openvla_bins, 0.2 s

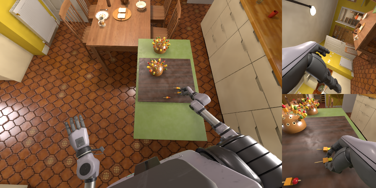R 350 -14 855, -56 19 81, 36 -82 45, 1, tips 12 34 123, 21 56 125, 5 43 71, -11 40 63, -27 38 57. L -355 186 549, -63 -27 73, -1 94 34, 96, tips 15 12 123, 26 -105 124, 5 -106 125, -16 -106 122, -40 -102 103. Base. Camera 840, 0 -31 -95

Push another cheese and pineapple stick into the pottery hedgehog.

121 119 124 138 144 119 0 128 128 128 128 128 128 128 128 127 128 128 127 128 128 127 128 128 128 128 128 128 255 128 128 128 128 128 128 128 128 128 128 128 128 128 128 128 128 128 128
